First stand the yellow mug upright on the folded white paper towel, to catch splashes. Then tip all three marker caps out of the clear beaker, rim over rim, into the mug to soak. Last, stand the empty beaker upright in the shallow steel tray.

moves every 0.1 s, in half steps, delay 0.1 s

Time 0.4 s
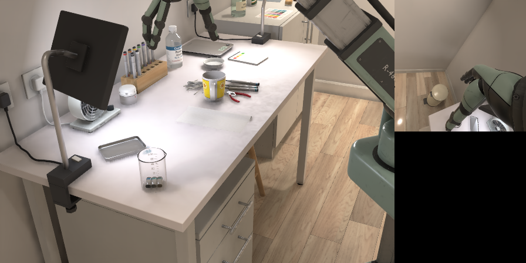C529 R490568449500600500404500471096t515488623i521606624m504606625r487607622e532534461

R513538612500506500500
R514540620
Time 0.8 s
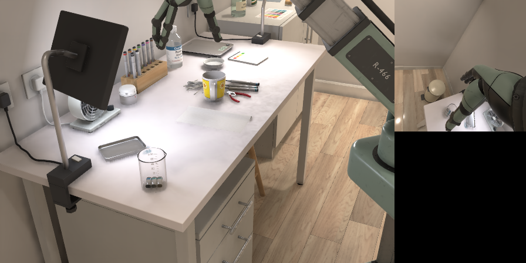C529 R492573466500600499404499473096t515488623i521606624m504606625r487607622e535540476

R512542621502508499500
R512540621
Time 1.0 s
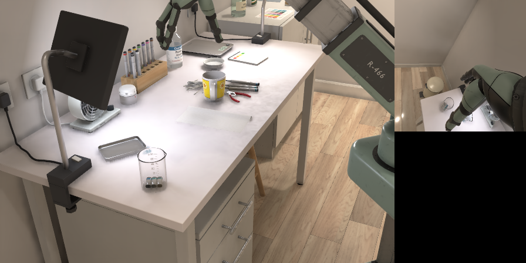C529 R493578480500600499403500476096t515488623i521606624m504606625r487607622e536543484

R512542621503508500500
R512540621503508500500
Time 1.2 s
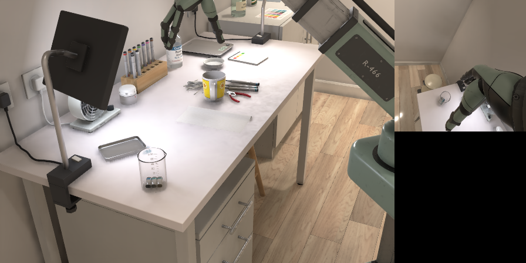C529 R494582491500600499403500477096t515488623i521606624m504606625r487607622e538547493

R512542621502508499500
R512540621502508499500
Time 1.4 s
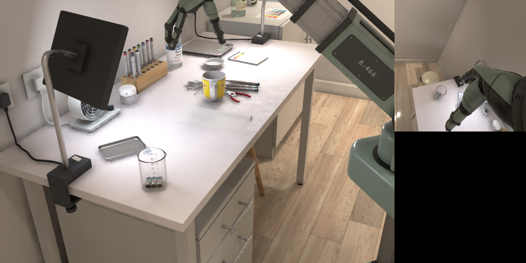C529 R495586502500600500402500480096t515488623i521606624m504606625r487607622e539550501

R512542621502508499500
R512540621503508500500
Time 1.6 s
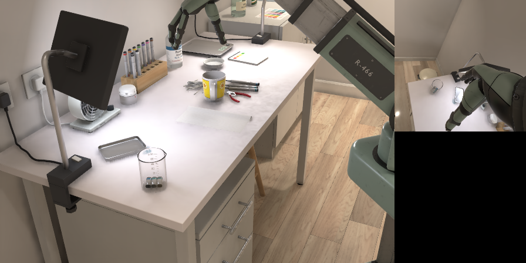C529 R496590513500600499402500482096t515488623i521606624m504606625r487607622e540553509

R512540621503508500500
R511542619502508499500
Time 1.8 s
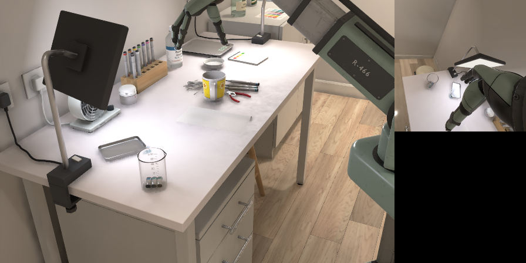C529 R498594524500600499401500484096t515488623i521606624m504606625r487607622e541556518

R512542618500508500500
R514542620502508499500
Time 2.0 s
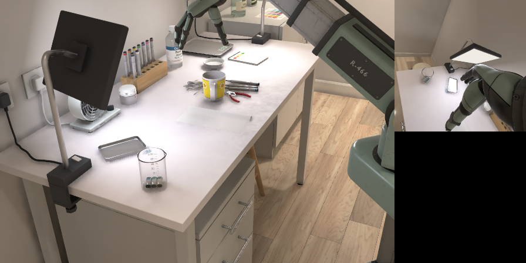C529 R499597535500600499401500487096t515488623i521606624m504606625r487607622e542559526

R514540620503508500500
R512540621503508500500
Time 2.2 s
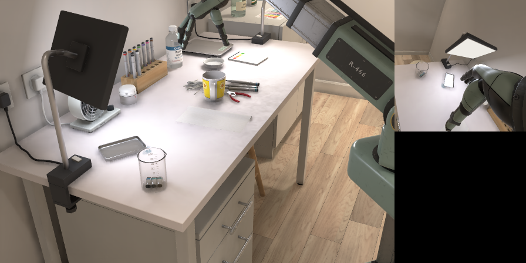C529 R500601546500600499401500489096t515488623i521606624m504606625r487607622e543562535

R511540619502508499500
R511542619502508499500
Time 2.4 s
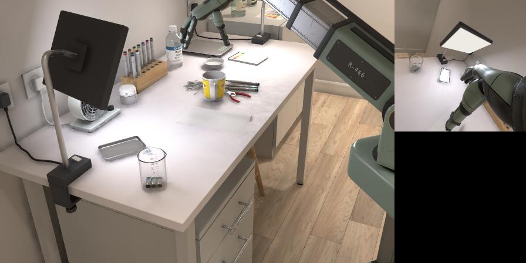C529 R501605557500600499400500492096t515488623i521606624m504606625r487607622e543564544

R511540619502508499500
R514540620503508500500
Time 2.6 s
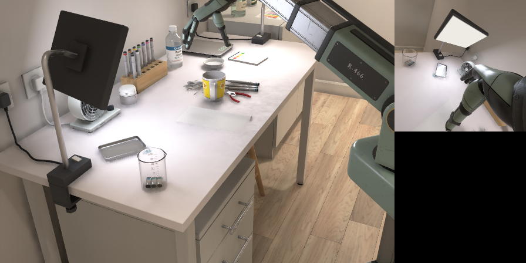C529 R502609568500600499400500494096t515488623i521606624m504606625r487607622e544567553

R514540620502508499500
R514542620
